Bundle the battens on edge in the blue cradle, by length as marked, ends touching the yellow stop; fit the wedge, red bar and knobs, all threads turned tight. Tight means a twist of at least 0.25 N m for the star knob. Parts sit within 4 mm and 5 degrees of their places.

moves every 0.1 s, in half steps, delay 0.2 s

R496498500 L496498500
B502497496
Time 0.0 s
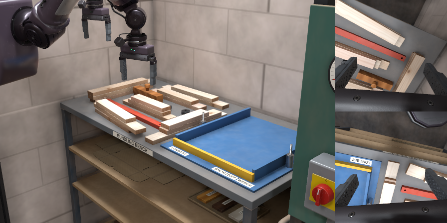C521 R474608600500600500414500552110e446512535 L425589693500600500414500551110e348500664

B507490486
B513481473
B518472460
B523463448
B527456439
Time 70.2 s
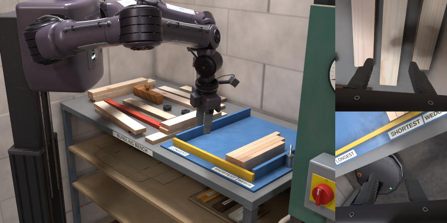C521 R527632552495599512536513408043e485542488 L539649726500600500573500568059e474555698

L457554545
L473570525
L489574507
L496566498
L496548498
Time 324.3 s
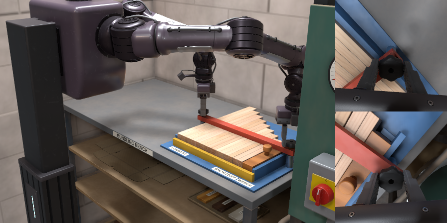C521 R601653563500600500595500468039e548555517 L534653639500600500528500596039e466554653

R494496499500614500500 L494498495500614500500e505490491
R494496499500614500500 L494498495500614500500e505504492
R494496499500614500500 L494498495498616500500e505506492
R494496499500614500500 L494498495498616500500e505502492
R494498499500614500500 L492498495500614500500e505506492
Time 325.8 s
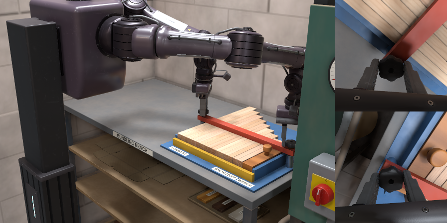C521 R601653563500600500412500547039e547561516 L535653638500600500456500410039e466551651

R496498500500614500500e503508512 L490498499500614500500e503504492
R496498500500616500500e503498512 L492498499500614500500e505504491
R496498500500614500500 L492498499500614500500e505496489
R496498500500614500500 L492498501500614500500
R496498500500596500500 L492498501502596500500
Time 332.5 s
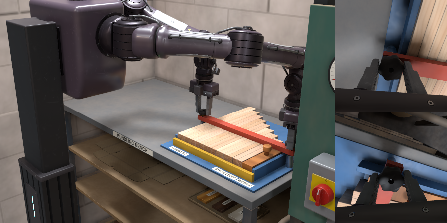C521 R601653563500600500472500404040e548560516 L534653639500600500583500445039e466551651

hold
hold
R496496500500528500500 L494496499500530500500e502508500
R496496500500562498500 L494496499500562500500
R496496500500576498500 L494496499498576500500e502500498
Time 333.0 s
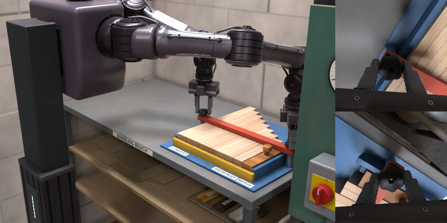C521 R601653563500600500476500403040e548560516 L534653639500600500588500453039e466551651

R492496501500578500500 L492496499498578500500e502508498
R494496499500582500500e501498512 L492496499498578500500e502504498
R494496499500574500500 L492496499498572500500e502504498
R494496497500546500500 L492496499500548500500e502506498
L492496499500520500500
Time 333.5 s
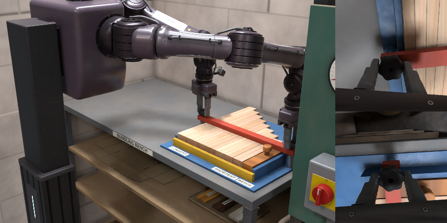C521 R601653563500600500419500441040e547561516 L534653639500600500538500408039e466551652

R496496498
hold
R496496498500504500517 L492496501500506500517
hold
hold
hold
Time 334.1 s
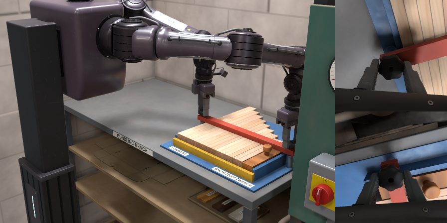C521 R601653563500600500416500446040e547562515 L534653639500600500532500405039e466552652

hold
hold
R496496502 L496496502
R496478502e501484508 L498480500
R496456500e504468504 L496458498
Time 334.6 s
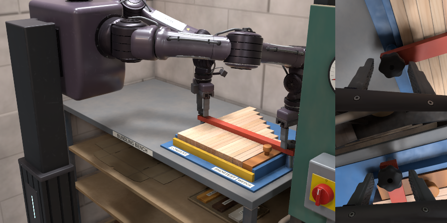C521 R600653563500600500415500448056e547562515 L534652639500600500530500405056e466551652

R489434493e497458494 L489434493
R479422486e494450485 L479422488
R467420474e486450466 L464422476
R456430465e479460453 L454434465
R459452467e482480462 L459452467
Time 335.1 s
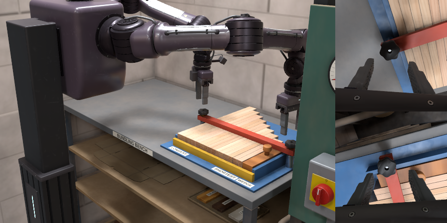C521 R597635560500600500415500448056e545549509 L530635635500600500530500405056e462540655

R472468479e490490481 L472466479
R487484490 L487484490
hold
hold
hold
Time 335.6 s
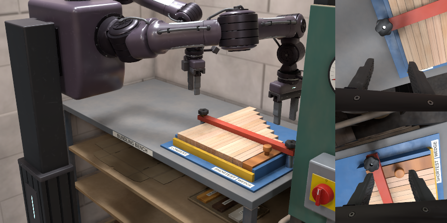C521 R591628555500600500415500448056e542546501 L524628630500600500530500405056e458535658

hold
R494496497
hold
hold
hold
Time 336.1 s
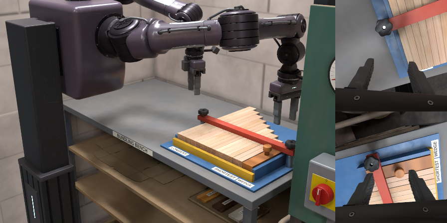C521 R591628554500600500415500448056e542547501 L524628630500600500530500405056e458535658

hold
hold
hold
hold
hold
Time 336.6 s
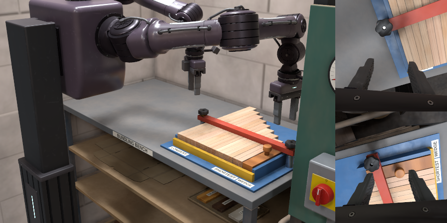C521 R591628555500600500415500448056e542547501 L524628630500600500530500405056e458535658

hold
hold
hold
hold
hold
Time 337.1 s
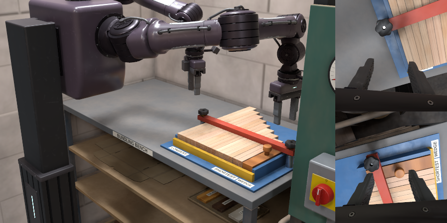C521 R591628555500600500415500448056e542547501 L524628630500600500530500405056e458535658

done
